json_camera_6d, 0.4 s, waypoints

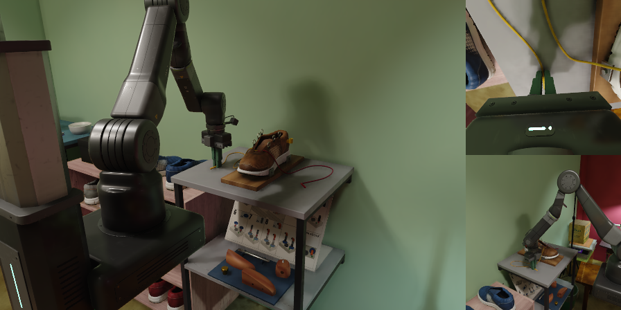R -57 33 1299, 3 95 31, 72 20 -66, 5. Base. Camera 1253, -3 -95 -32
{"arm": {"position": [-0.057, 0.033, 1.299], "rotation": [0.692, -0.243, 0.679, 0.721, 0.199, -0.664], "gripper": 0.005}, "base": [0.000, 0.000, 0.000]}

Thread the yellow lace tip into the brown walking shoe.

{"arm": {"position": [-0.053, -0.033, 1.275], "rotation": [0.549, -0.277, 0.789, 0.836, 0.151, -0.528], "gripper": 0.000}, "base": [0.000, 0.000, 0.000]}
